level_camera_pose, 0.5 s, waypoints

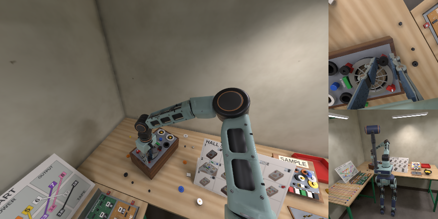R -94 621 380, 0 100 0, -62 0 -78, 33. Base. Head 17 35. Camera 1575, 0 57 82, 100 0 0
R477655345500600500438500422033 B500500500 E500500

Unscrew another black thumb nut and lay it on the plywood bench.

R476655345500600500400500508033
